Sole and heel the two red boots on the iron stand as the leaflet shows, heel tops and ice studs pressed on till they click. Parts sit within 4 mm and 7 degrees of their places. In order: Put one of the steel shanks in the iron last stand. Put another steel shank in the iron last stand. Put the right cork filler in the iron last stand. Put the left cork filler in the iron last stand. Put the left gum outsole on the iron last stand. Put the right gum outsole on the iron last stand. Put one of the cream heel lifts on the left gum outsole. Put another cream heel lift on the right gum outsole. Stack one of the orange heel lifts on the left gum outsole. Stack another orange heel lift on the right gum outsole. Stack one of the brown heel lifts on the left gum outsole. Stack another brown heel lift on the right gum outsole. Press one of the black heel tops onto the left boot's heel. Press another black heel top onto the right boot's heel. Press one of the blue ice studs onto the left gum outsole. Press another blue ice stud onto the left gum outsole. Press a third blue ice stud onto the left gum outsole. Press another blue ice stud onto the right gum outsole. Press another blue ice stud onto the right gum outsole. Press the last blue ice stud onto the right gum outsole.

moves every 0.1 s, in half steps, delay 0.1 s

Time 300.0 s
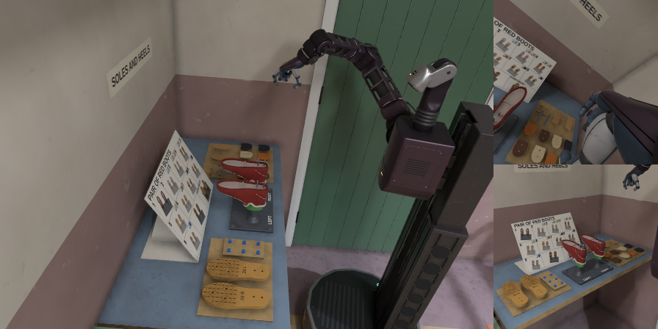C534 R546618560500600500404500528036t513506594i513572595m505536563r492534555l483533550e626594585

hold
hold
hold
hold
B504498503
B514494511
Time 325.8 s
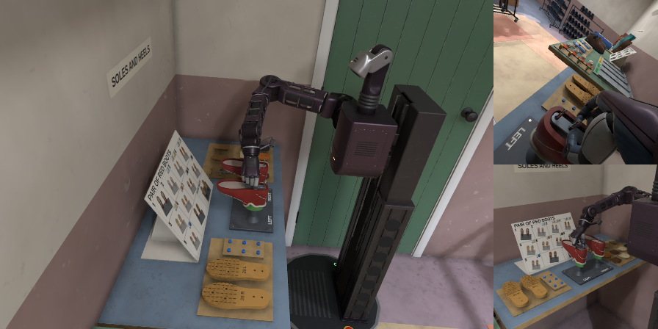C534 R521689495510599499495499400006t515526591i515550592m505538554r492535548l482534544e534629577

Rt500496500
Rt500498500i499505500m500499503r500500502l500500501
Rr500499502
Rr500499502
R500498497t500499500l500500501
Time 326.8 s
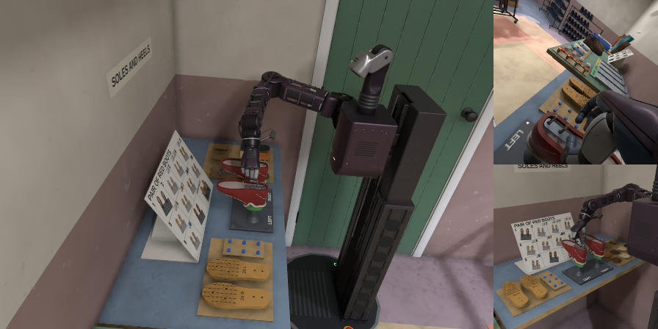C534 R520680497510600499495499400011t515523590i514556592m505536559r492534553l481534546e535625578

R464484579m500500502r500500502l501499503e539502575
R459496589500500503500
R459498592501502504500
R461498590
R459500589501502501500
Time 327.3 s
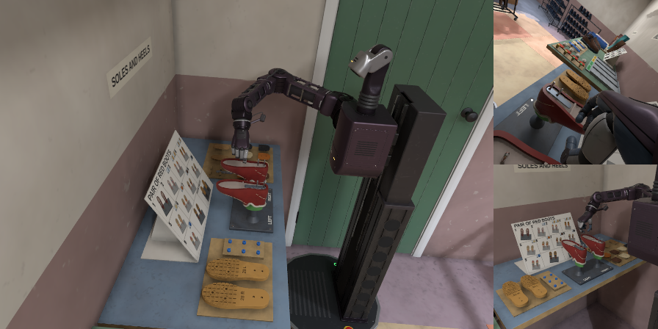C534 R510675519507600499494499400012t514522590i514557592m505536562r492534555l482533549e542626592

R459504589501502501500e536518548
R461510590503502503500e536512543
R461516588
R462522586501500504500
R463534583501502504500
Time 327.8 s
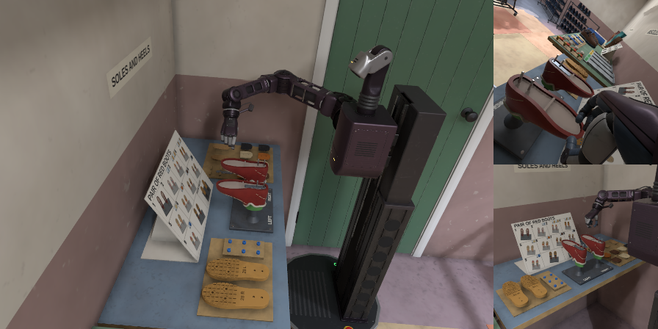C534 R498678545505600499493499400012t514522590i514557592m505536562r492534555l482533549e549630601

R466548578
R470566565503502503500e508532509
R477578551
R483590540503502503500
R487594533503502503500
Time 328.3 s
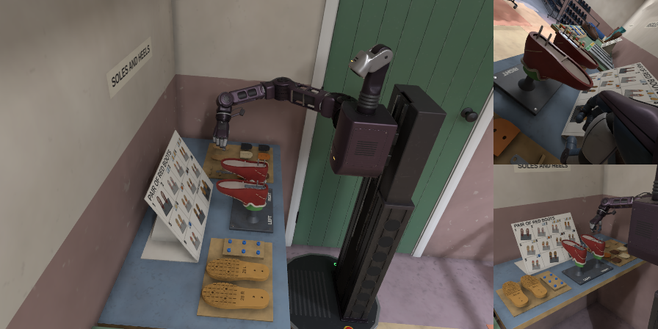C534 R490694564503600499491499400012t514522590i514557592m505536562r492534555l482533549e550638603

R489592526501502504500
R491584519501502504500
R497564514e498532489
R500544508503500503500
R500522503
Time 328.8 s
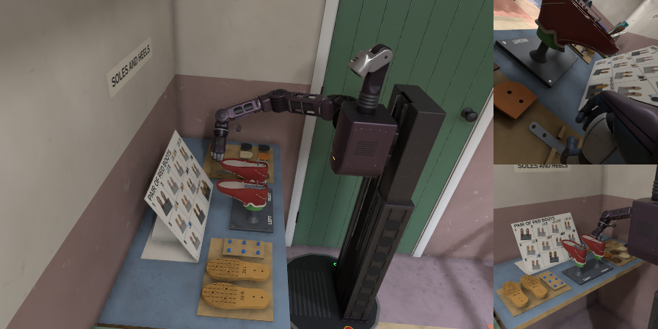C534 R487716570501600500490500400012t514522590i514557592m505536562r492534555l482533549e548650599

R501508499
hold
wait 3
R503498497
R504496496
hold
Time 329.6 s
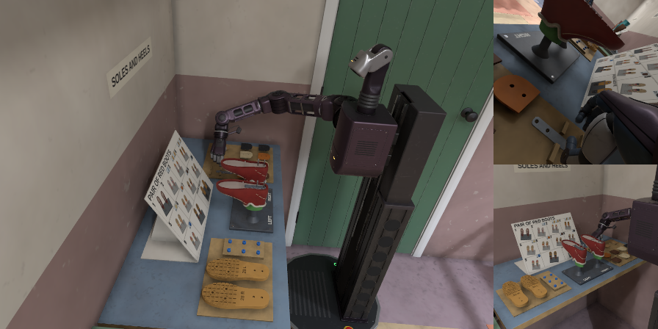C534 R487717571500600500490500400012t514522590i514557592m505536562r492534555l482533549e548652598

hold
hold
R510514496
R516528496
R519540497
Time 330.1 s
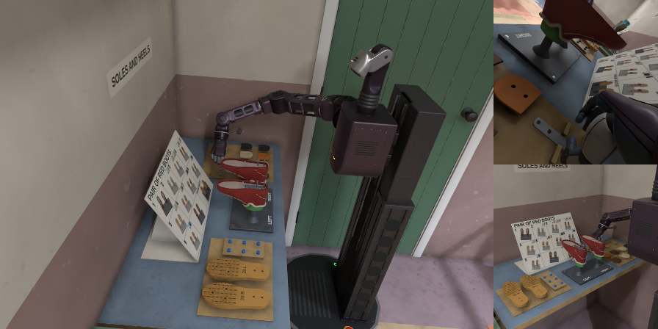C534 R488719571500600500490501400012t514522590i514557592m505536562r492534555l482533549e548652599

R520544495
R514540495
R506528497
R503518497
R503512497
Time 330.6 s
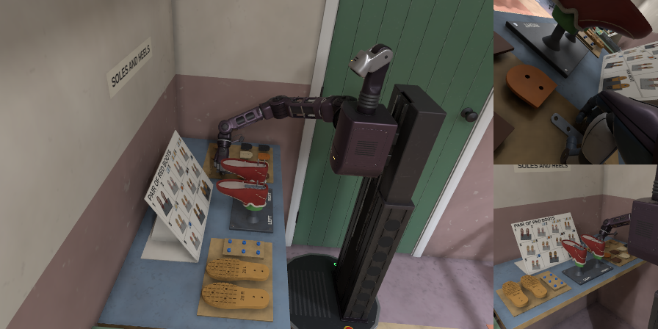C534 R490729570500600500490500400012t514522590i514557592m505536562r492534555l482533549e550658598

hold
R503502497
Rt500505500i500495500
hold
hold
Ri501495500
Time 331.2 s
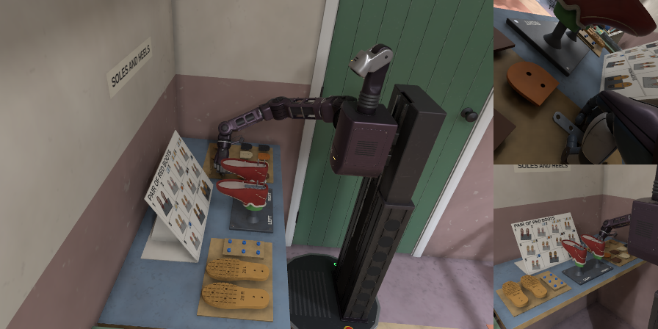C534 R490730570500600500490500400008t514525590i515554591m505536562r492534555l482533549e549659597

hold
R503500497t500497500i500499500
Rt501500499i500499499
Rt501503498i500498498m500500497r500500497l500500498
Rt500503499
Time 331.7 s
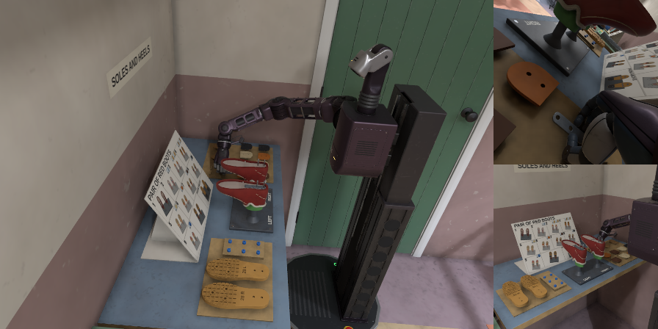C534 R490730570500600500490500400006t514525590i515551591m505536562r492534555l482533549e549659597

Rt500503499i500496499
Rm500500497r500500498l500500498
Ri501496499r500500498
Rt501504499m500500497r500500498l500500498
Rm500500497r500500498l500501498
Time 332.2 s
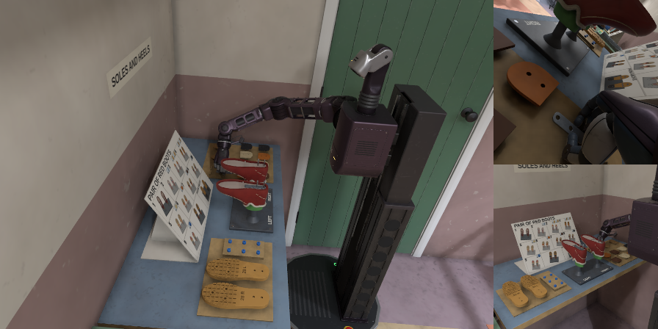C534 R490730570500600500490500400005t515526590i515550591m505537558r492534551l482533546e549659597

Rt500504499
hold
Rm500501499r499501499l500501499
R503500497
R503494497
R503486497
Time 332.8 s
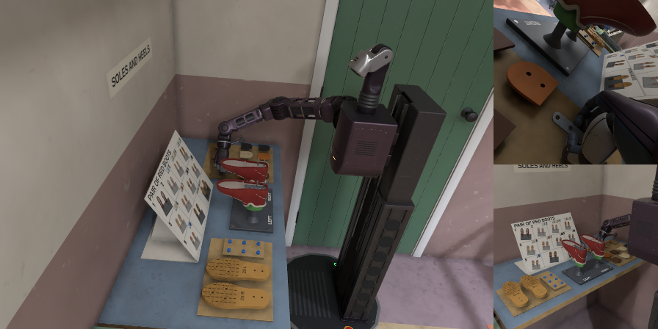C534 R490730570500600500490500400005t515526590i516550591m505537554r491535549l482535544e549659597

R503482497t500505498i500495498r500501499
R503478497
R503470497
R504458496e506476519
R505438493499500499500e505464520
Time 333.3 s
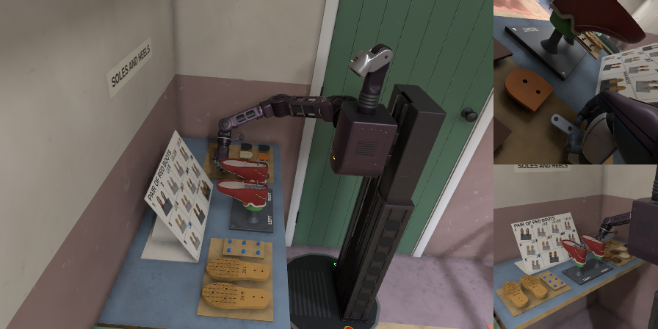C534 R490724570500600501490501400005t514526591i515550592m505537554r491536548l482535544e550656600

R507422490499498496500
R513416482
R519418474499500496500
R525420469499500496500
R530422464500498494500e519462521
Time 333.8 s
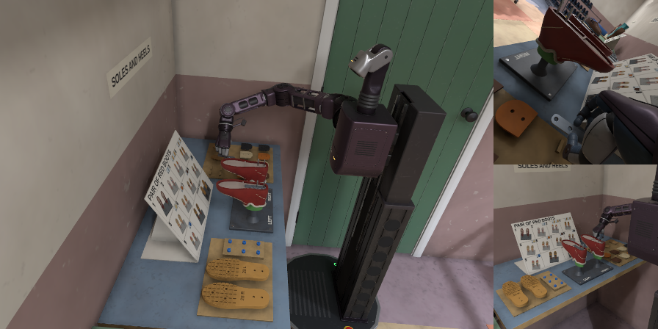C534 R493704567502600500491500400005t514526591i515550592m505537554r491536548l482535544e553644605

R530424462e516462518
R530426459499498496500e516468518
R534428455499498496500
R537434452500498494500
R540442446
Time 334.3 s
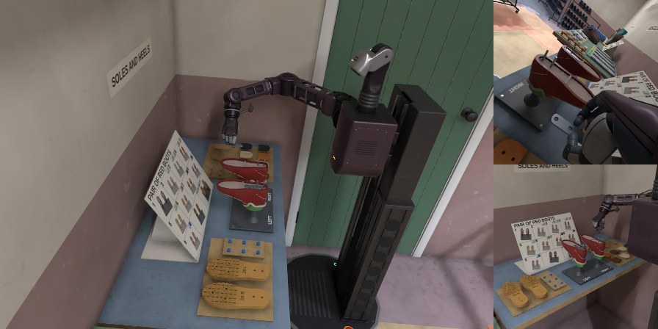C534 R501683557506600500492500400005t514526591i515550592m505537554r491536548l482535544e555634608

R545452440499498496500
R551472434497498494500e512480508
R554494431e511486506
R554510431499500496500e508500506
R549520436500498494500
